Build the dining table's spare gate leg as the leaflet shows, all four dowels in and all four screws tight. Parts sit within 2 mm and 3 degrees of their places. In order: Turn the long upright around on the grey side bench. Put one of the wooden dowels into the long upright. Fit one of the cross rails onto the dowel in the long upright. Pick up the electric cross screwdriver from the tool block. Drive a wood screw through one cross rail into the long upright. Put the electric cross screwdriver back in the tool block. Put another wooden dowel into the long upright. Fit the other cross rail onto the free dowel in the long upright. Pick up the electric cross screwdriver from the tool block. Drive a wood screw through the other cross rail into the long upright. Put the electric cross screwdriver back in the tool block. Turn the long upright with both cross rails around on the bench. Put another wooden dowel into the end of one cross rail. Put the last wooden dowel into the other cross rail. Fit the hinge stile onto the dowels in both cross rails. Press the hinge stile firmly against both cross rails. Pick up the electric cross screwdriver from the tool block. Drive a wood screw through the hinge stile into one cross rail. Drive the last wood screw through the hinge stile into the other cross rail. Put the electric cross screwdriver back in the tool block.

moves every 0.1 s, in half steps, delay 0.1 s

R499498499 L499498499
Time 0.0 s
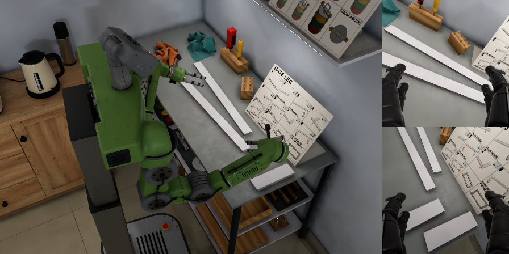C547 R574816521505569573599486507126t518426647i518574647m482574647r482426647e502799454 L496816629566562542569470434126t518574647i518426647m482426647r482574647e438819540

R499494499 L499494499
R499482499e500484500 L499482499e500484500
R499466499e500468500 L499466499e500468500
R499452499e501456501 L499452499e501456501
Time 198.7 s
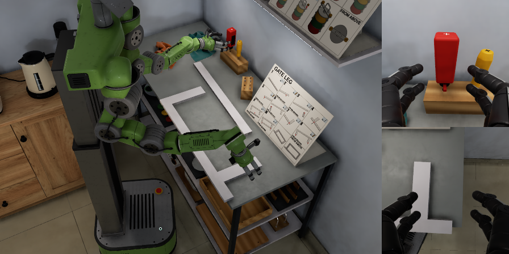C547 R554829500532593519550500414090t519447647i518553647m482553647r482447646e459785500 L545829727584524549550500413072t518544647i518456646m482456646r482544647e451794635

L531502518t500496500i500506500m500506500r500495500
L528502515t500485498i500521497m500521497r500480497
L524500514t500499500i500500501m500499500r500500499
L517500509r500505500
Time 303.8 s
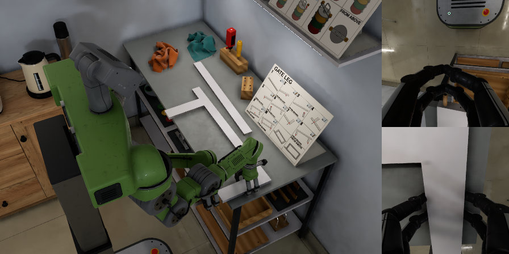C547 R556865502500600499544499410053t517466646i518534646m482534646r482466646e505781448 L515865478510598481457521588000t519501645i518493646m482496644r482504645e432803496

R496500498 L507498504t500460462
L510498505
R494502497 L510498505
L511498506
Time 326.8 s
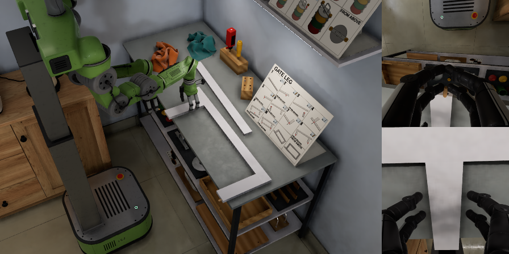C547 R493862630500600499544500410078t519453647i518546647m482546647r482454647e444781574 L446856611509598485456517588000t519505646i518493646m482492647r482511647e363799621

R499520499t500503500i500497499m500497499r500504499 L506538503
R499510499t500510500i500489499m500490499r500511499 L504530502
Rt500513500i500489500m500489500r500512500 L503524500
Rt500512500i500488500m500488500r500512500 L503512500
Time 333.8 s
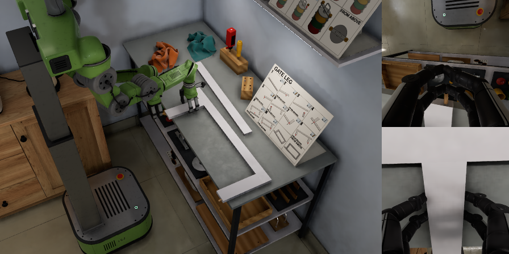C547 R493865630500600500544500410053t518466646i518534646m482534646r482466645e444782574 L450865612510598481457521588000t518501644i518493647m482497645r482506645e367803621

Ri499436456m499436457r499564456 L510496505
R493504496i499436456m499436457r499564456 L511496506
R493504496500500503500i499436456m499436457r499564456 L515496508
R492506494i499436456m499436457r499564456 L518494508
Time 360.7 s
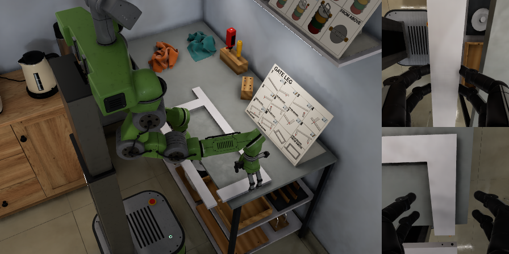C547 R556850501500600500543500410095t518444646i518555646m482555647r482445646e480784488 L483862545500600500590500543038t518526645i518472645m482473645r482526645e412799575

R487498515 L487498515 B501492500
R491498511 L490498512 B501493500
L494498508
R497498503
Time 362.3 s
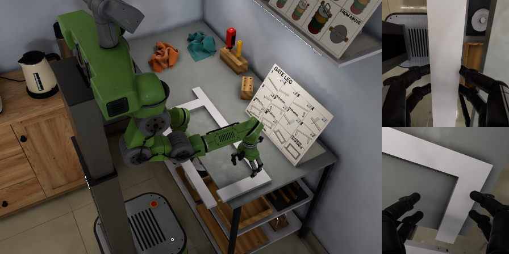C547 R556849518500600499575499434081t518451646i518548646m482549646r482453646e484785491 L483862545500600500590500544038t518526645i518472645m482473645r482527645e411800573

R491494593501438501500t500503500i500492500m500493500r500508500
R490492594501438501500t500517499i500474497m500474497r500526497
R488494596503440500500t500502500i500497500m500496500r500503500
R485494596503440500500t500497500i500508500m500507500r500492500
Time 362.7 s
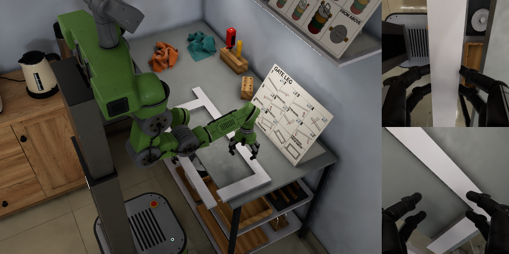C547 R554848540499600499598500479056t518461646i518532645m482533646r482467645e490784501 L483862545500600500590500543038t518526645i518472645m482473645r482527645e411800573

R483492596501438499500i500515501r500485501
R481492594501440499500
R480494590503444500500m500503500
R482494574503452500500
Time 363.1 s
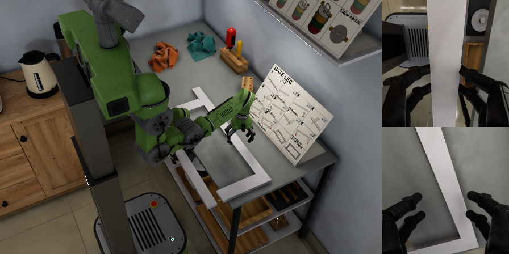C547 R551847561500600499597500523075t518454646i518545646m482545646r482455646e493782511 L483862545500600500590500543038t518526645i518472645m482473645r482527645e411800573

R484494556501462499500
R490496531500480500500
R495498510
R499498499503500500500
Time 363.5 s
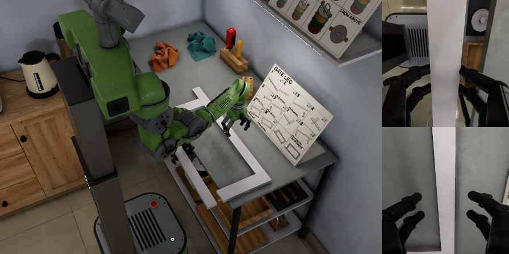C547 R549846571500600499590500544076t518454646i518545646m482546646r482454646e494781516 L483862545500600500590500543038t518526645i518472645m482473645r482527645e411800573

hold
hold
hold
hold
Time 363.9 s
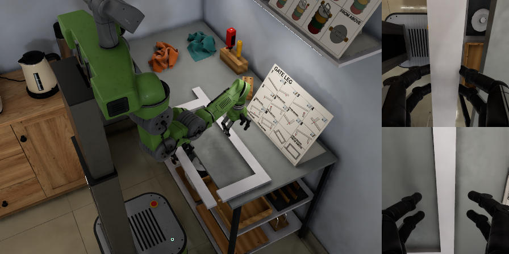C547 R549846571500600500590500544076t518454646i518545646m482546646r482454646e494782516 L483862545500600500590500543038t518526645i518472645m482473645r482527645e411800573

R500500500
R501500499
hold
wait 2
R497516500t500506500i500495500m500495500r500505500
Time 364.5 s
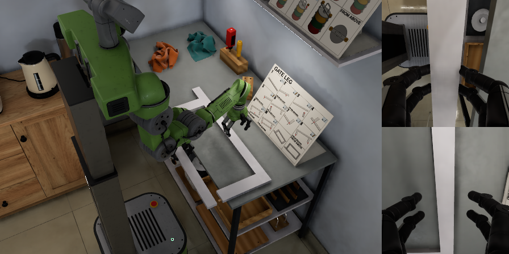C547 R549846571500600500590500544076t518454646i518545646m482546646r482454646e495782516 L483862545500600500590500543038t518526645i518472645m482473645r482527645e411800573

R497536500
R496550498t500501500i500499500m500499500r500501500
R499554499499500499500t500513499i500480498m500480498r500520498
R499554499t500501500i500498500m500498500r500502500
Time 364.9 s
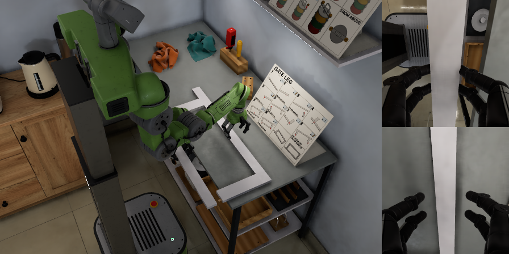C547 R549853571500600500590500544067t518459646i518542646m482542646r482458646e495784516 L483862545500600500590500543038t518526645i518472645m482473645r482527645e411800573

R497548500t500514498i500480497m500480497r500520497
R497536497t500495501i500508501m500508501r500492501
R499524499m500507501r500493501
R497516497i500512501m500512501r500488501
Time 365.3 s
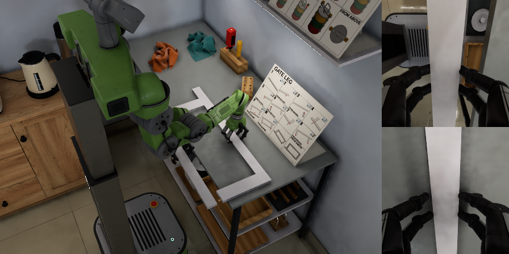C547 R549863571500600499590500544045t518468646i518529645m482529645r482471645e495787517 L483862545500600500590500543038t518526645i518472645m482473645r482527645e411800573

Ri500505500m500505500r500495500
Ri500503500m500503500
Rt500503499i500497500m500497500r500503500
Rt500509499i500491500m500491500r500509500
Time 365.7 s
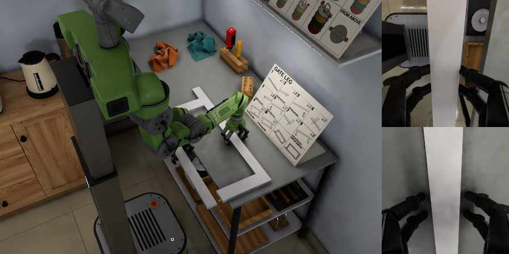C547 R549865571500600500590500544062t518461647i518539646m482540647r482460646e495788517 L483862545500600500590500543038t518526645i518472645m482473645r482527645e411800573

Rt500512500i500488500m500488500r500512500
Rt500512500i500488500m500488500r500512500
Rt500505500i500492499m500492499r500508499
Rt500522492i500469488m500469488r500531488
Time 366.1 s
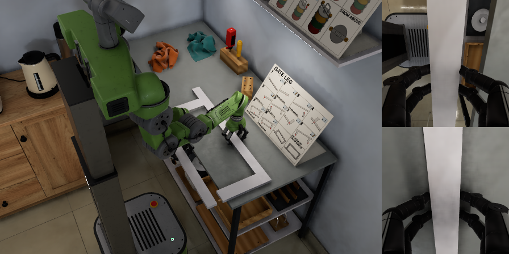C547 R549865571500600500590500544043t518471647i518530647m482530647r482470647e495788517 L483862545500600500590500543038t518526645i518472645m482473645r482527645e411800573

Rt500540479i500447467m500447467r500552468 Lt500456476i501560450m501560450r501441456
Rt500548469i500438451m500439451r500560452
Ri500439452r500559454 Li501560450m501560450r501441456
Rt501546470m500439452 Li501560451m501559450r501441456
Rr500558455 Li501560451m501559450r501441456
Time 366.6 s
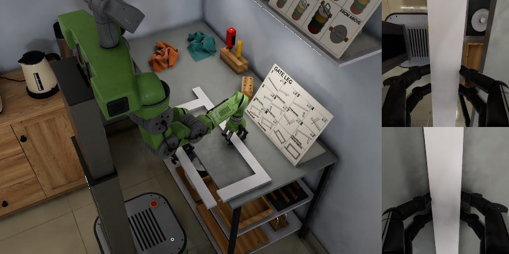C547 R549865571500600500590500544038t518474645i518528645m482528645r482474645e495788517 L483862545500600500590500543038t518526645i518473645m482473645r482527645e411800573

Li501560451m501559450r501441456
R499496499500500500500 Li501560451m501559450r501441456
Li501560451m501559450r501441456
Li501560451m501559450r501441456
Li501560451m501559450r501441456
Li501560451m501559450r501441456
Li501560451m501559450r501441456
Li501560451m501559450r501441456
Li501560451m501559450r501441456
R499494499 Li501560451m501559450r501441456
Li501560451m501559450r501441456
Li501560451m501559450r501441456
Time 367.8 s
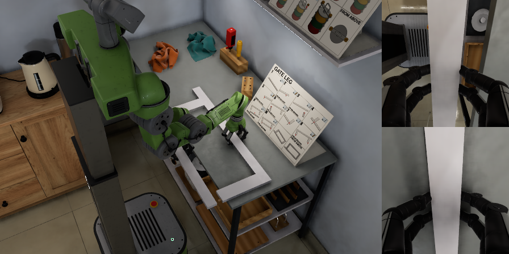C547 R549865571500600500590500544038t519474645i518528645m482528645r482474645e495788517 L483862545500600500590500543038t518526645i518473645m482473645r482527645e411800573

Li501560451m501559450r501441456
Li501560451m501559450r501441456
R503496500 L501498501i501560451m501559450r501441456
R511494506 L511498506i501560451m501559450r501441456
R524494511 L521500511i501560451m501559450r501441456
R533494515500498500500 L526500514i501560451m501559450r501441456
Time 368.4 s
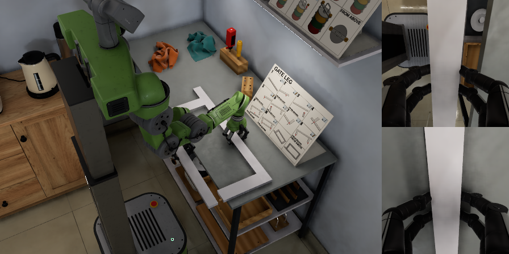C547 R551865572500600500590500544038t519474645i518528645m482528645r482474645e498787519 L485862546500600500590500543038t518526645i518473645m482473645r482527645e413800573

R535494517 L532500517i501560451m501559450r501441456
R535494517 L532500517500498500500i501560451m501559450r501441456
R528494512 L531502515i501560451m501559450r501441456
R519494509 L526502514i501560451m501559450r501441456
